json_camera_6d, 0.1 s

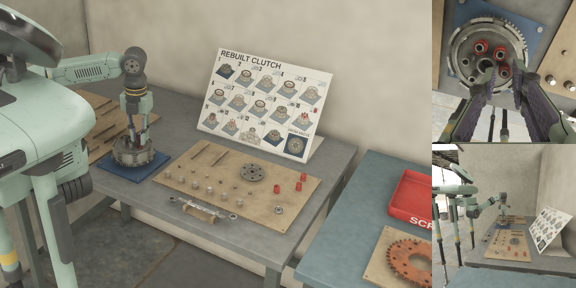R -238 -24 1447, -3 84 53, 98 14 -17, 23. Base. Camera 856, 3 -85 -53
{"arm": {"position": [-0.238, -0.024, 1.447], "rotation": [0.219, -0.516, 0.828, 0.975, 0.142, -0.169], "gripper": 0.023}, "base": [0.000, 0.000, 0.000]}

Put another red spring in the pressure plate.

{"arm": {"position": [-0.227, -0.033, 1.438], "rotation": [0.223, -0.516, 0.827, 0.974, 0.145, -0.173], "gripper": 0.028}, "base": [0.000, 0.000, 0.000]}
